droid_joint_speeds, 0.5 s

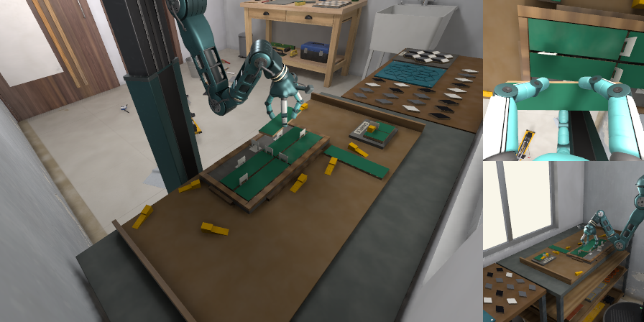R joints 22 13 132 38 -112 143, 422 -70 112, 8 -2 -100, -78 -63 -5, 64, tips 0 -35 151, 32 18 151, -42 25 152. Torso joints 635. Base. Camera 521 -842 563, -26 72 -64, 96 28 -7

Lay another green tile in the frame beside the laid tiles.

[0.03, -0.18, 0.09, -0.07, 0.05, 0.04, 0.67, 0.000, 0.000, 0.000, 0.000, 0.000, 0.000, 0.000, 0.000, 0.000, 0.000, 0.000, 0.000, 0.000]
